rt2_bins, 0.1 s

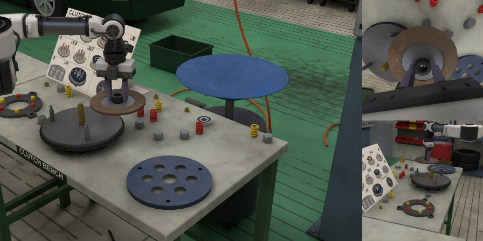R 650 198 160, 0 -1 -100, 72 -70 1, 38. Base. Camera 24 -1022 820, 51 72 -48, 82 -57 1

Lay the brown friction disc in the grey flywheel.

0 123 133 128 128 128 128 190 128 128 128
